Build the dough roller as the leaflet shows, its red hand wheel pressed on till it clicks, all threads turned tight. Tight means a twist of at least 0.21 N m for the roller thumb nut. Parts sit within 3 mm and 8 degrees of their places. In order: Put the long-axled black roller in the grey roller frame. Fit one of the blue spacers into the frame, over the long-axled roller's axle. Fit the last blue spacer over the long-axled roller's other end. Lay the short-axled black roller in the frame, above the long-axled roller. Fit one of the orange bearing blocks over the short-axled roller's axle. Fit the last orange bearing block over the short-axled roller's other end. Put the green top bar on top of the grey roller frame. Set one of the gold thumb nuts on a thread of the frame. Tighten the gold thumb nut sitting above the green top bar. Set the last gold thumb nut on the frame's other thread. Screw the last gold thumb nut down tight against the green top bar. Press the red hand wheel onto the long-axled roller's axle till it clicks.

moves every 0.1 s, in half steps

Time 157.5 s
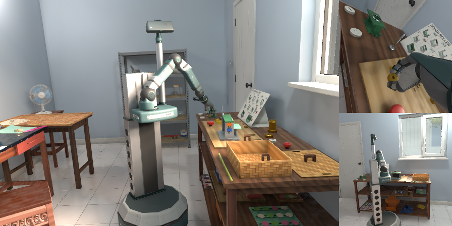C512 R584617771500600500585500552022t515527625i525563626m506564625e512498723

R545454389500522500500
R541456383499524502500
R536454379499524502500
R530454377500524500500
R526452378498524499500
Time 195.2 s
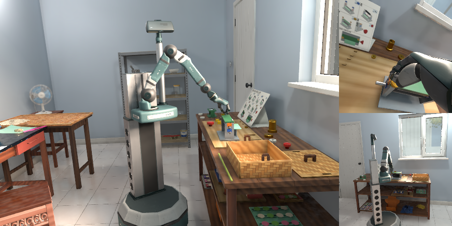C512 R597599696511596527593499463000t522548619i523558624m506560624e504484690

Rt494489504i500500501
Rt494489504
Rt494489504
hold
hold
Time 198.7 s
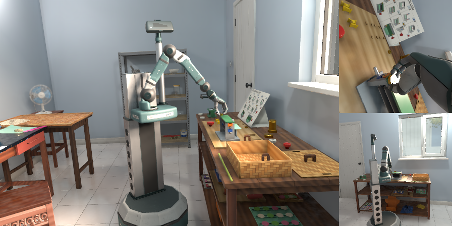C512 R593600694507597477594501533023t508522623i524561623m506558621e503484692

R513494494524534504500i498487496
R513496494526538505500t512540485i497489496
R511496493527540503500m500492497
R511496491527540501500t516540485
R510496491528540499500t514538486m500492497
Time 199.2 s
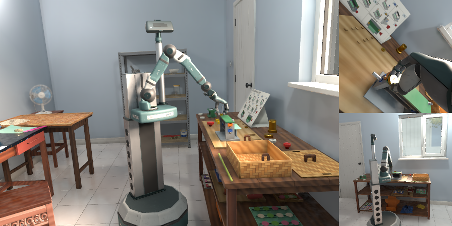C512 R593600694500600500600500500020t506523623i522556622m506559622e504484691

R508498494526538498500
R508498496527536497500
R508500496525536496500
R508500496523532493500
R508500496522528493500
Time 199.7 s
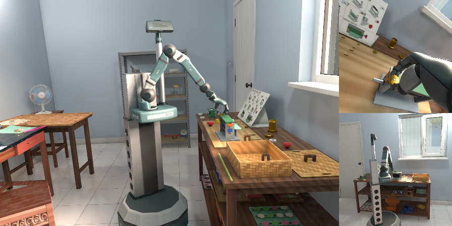C512 R593600694506598520596500470018t503525622i522556622m507560622e503484690

R507500498517522493500
R506500500512516496500t516535488i499492497m499490496
hold
Rt518534488i499491496m499488495
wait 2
R499500497500500500500t511520496i499495498m499493497
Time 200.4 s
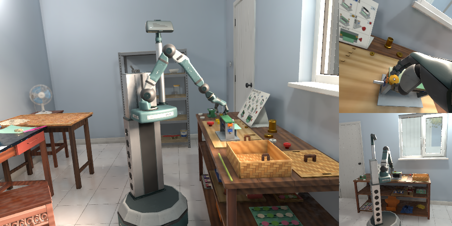C512 R593600693510596526593501462018t502526622i523557623m507561622e502483689

R489500494498498499500t501502500i500499500m500499500
R489502496496496501500t499498500i500501500m500501500
R491502497493492502500t499495500i500502500m500503500
R496500501483478507500t502492500i500507500m500506500
R499500504474464508500t507494501i500510500m499509501
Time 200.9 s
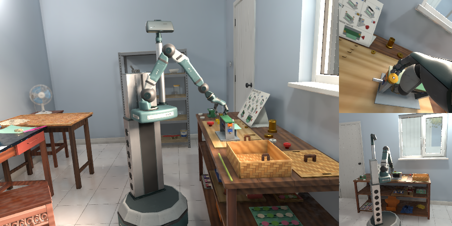C512 R592600693507598520596499471028t502522622i524563624m507566623e501483689

R500500506464450507500t510498502i500511501
R502500507456440504500t509501502i500507501m499503502
R499500508454434499500i500502501m500500501
R497500509453436494500t503501501
R495502509460446493500
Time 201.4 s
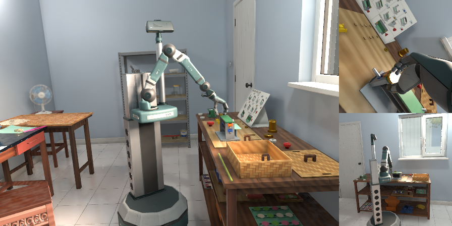C512 R591600693505598483597499524037t513520624i523573625m506573625e502483691

R496502505469458491500t501500500
R497502503483478494500t501500500i501500500
R499502502494492498500
hold
R500500500
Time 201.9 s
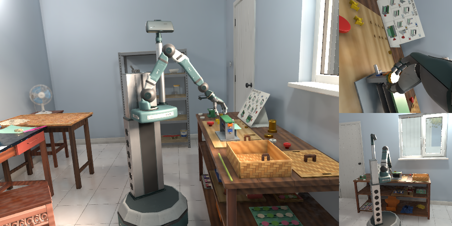C512 R591600693514595470591500542037t515521625i524573625m506573625e501483692

Rt500507500i500494500m500494500
R500500500502502501500t500505499i500496500m500496500
R500500500502504501500t501511498i499495499m500496499
R500500500504504501500t500504500i499496500m500496500
Rt500498500i500495500m500496500
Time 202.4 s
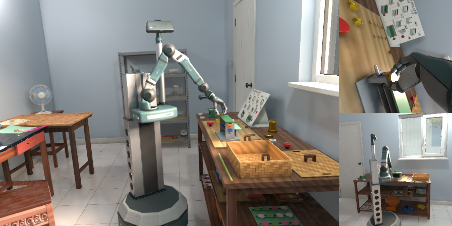C512 R591600694512595472591500540026t514526624i524568626m506566625e501483692

R501498498502504501500m500496501
R501498498504506501500i500494500m500498500
R501498496511514504500t501512498i499495499m500496499
R502500494517522506500t503526492i497488496m499490495
R503500492523530506500t504537485i496482493m499483492
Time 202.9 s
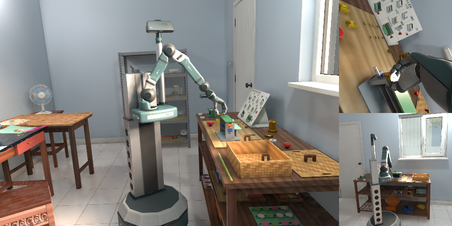C512 R591600694506598480596500529022t514527624i525565626m506564625e502483691

R503500492525536507500t505536485i496481493m499483492
R502498488528538505500t507537485i496481493m499482492
R503498486527540503500t510537484
R501498484527540501500i497485494m499481491
R501500485526540498500t511536484
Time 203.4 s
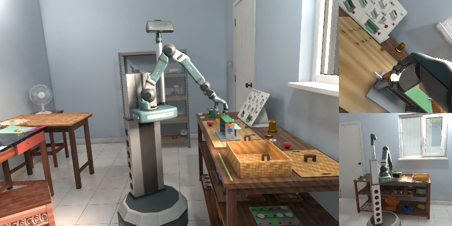C512 R592600694500600503600500495019t510528624i523559624m507565625e502483690

R498502487526538498500t511535485i498489495m499481492
R498502487525536496500t511533486m498482492
R498502489523534495500t511532487i498489496
R496502488523532495500t513531488i498490496m499482493
R498502489518526496500
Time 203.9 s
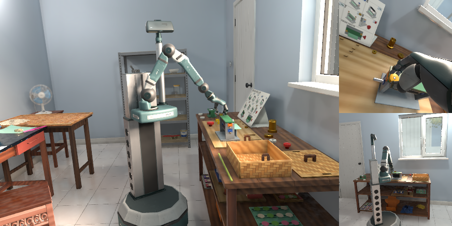C512 R592599693508597522595499467019t509529623i524560625m506566624e501483689

R497504490514520496500t514531488
Rt515530488i497488495m499484495
R498504493504506499500
hold
Rt516530488
Rt517530489m499485495
hold
Rt514523493i497491497m499488497
Rt505508499i499497499m500496499
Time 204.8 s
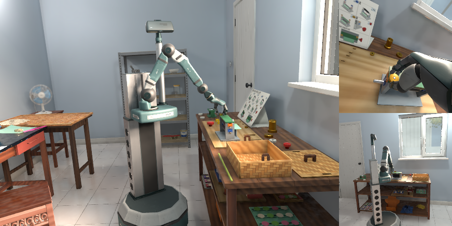C512 R592599693511596526593499462019t508528624i525560625m506566625e501482689

Rt500499500i500501500m500501500
Rt500497500i500503500m500503500
Rt501496499i500504499m500505500
Rt504489500i500513500m500514501
Rt505491501i500515500m500516502
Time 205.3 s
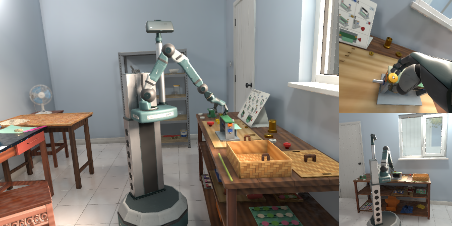C512 R591599692512596526592500461036t510520624i525571625m506572624e501483689

Rt505495501i499510501m500516502
Ri499502500m500512501
Rt502501500m500509501
hold
Rm499504502
Rm499503502
Rm499502502
Rm500501502
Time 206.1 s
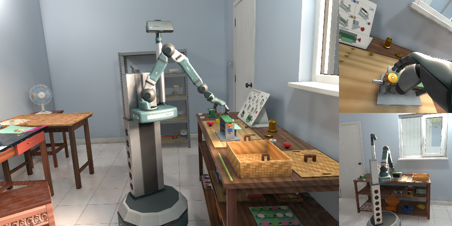C512 R591599692512596526592499461046t515518624i524576625m506582625e501482689

Rm500500502
hold
R499504504t500501500i500498500m500496500
R499496504m500495500
R499484504m500494499
R501468503m500499499
R502460505499498502500t501506499i499497500m500498499
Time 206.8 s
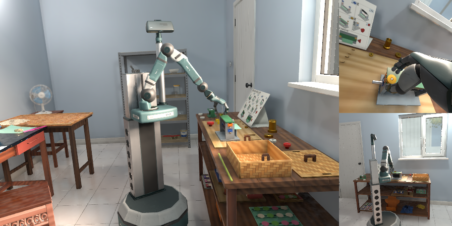C512 R591596692511596526592500461042t515519624i524574625m507577625e498481689

R512468513495492502500t501500500i499500500m499500500
R524480521491484501500t501505500i500498500m500496500
R541500533487474502500t500498500i500502500m500498500
R559516544482468502500
R578532548482468504500i500502500
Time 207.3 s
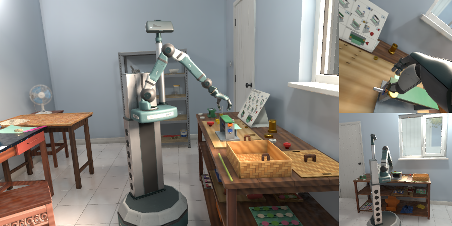C512 R600593699505598518597499478038t515521624i523574625m506574625e502483691

R594542547484472503500
R601548546487474502500
R603550544489478500500
R604550542490480499500
R603552540491482497500
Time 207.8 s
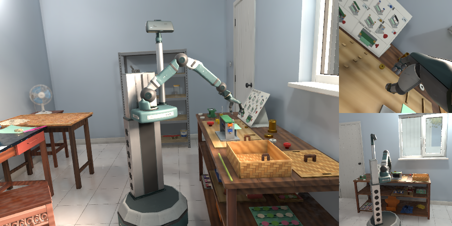C512 R626605710500600506600500501040t515520624i524574625m506574625e525502696

R596556540492484497500
R587558536494486498500
R565556527494490498500
R540552518496492499500
R520538509
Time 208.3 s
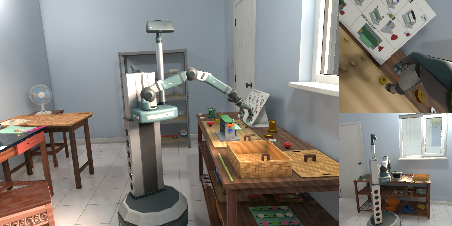C512 R645619718499600500599501513040t515520624i524574625m506574625e539526701

R507526505
R502512501
hold
hold
hold
hold
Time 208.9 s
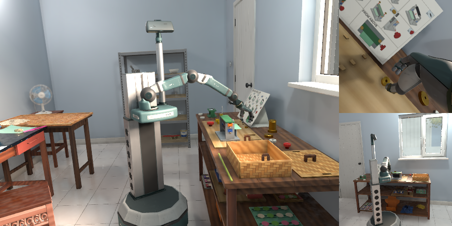C512 R646623718500600500599500513040t515520624i524574625m506574625e540530701

R499514497
R499530497
R501540498
R500540500
R498530499
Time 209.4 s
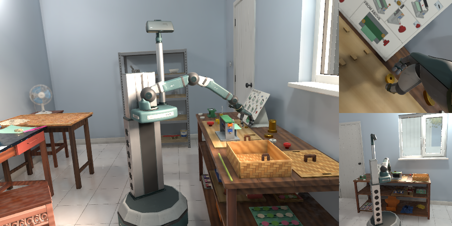C512 R646631718500600500599500513040t515520624i524574625m506574625e542534701

R498522499
R500510500
hold
hold
Rt500504500i500496500m500496500
hold
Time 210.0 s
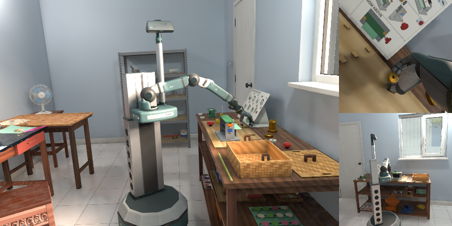C512 R646633718500600500599500513036t515521624i524573625m506572625e542536701

Ri500496500m500496500
Rt500503500i500496500m500496500
Ri500496500m500496500
Rt500503500i500496500m500496500
Ri500496500m500496500
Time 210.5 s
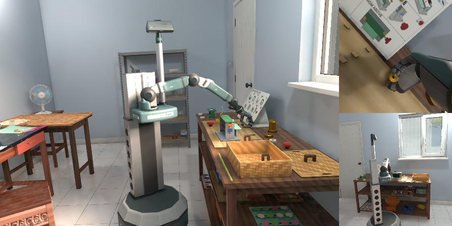C512 R646633718500600500599500513026t516525624i524567625m506566625e542536701

Rt500503500i500496500m500496500
Rt499498500i500495500m500498500
Rt499500500i500499500m500500499
Rt500505499i500499499m500499499
Rt501511498i500498499m500497499
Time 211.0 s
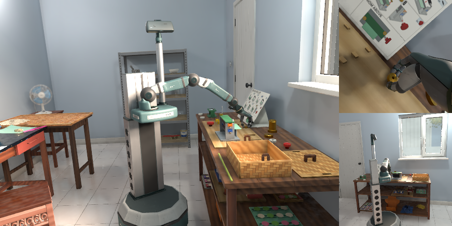C512 R646633718500600500599500513024t515525624i524564625m506565625e542536701

R500498500t501509498
R500488500i499496499m500496499
R500476500t501507499m500495499
R498458495m500494498
R496446488500502500500t501508498
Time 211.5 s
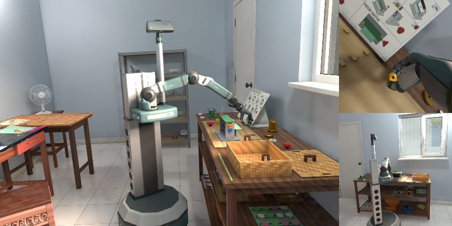C512 R646627718500600500599500513023t516526624i524564625m507564625e541533701

R490438467500504500500
R481434445500508500500t500510498
R471432420500512500500
R463434405500514500500
R457436398499516502500
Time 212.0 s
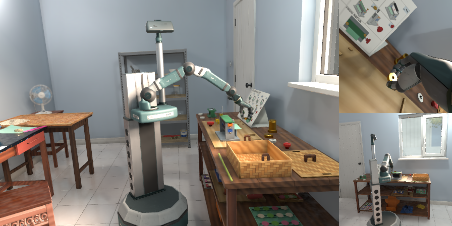C512 R639610699501600500600499503022t516527624i524564625m507564625e534515694

R455436398499516502500
R449440398500518500500
R445444396500518500500
R439450396499518502500
R434456397499518502500
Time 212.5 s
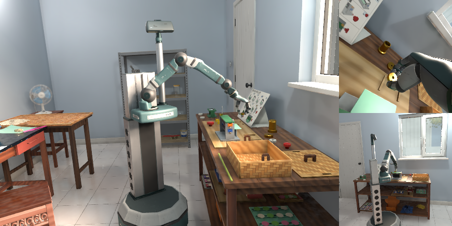C512 R625595673501600500599500487022t516527624i524564625m507564625e522499684

R428464397499518502500
R425470400499520502500
R423478405499520502500
R424486414499518502500
R437502432499514502500
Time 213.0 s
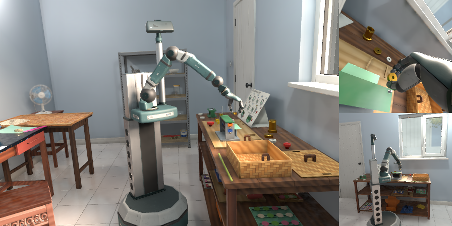C512 R605589650500600500595500470022t516527624i524564625m507564625e508488677

R455514453500510500500
R476522473500506500500
R490522486
R496514494
R499504497
